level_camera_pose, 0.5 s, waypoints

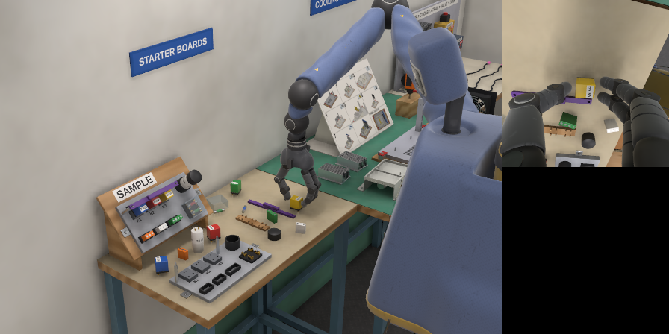R 138 1020 1824, 2 100 -1, 85 -3 -53, 47, tips 0 -36 177, 15 34 178, -15 34 178. Camera 1069, -1 45 89, 100 1 0
R534755706502600499585497447047t500500500i500500500m500500500

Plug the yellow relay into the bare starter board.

R534756706502600499585498447039t500505500i500496500m500496500
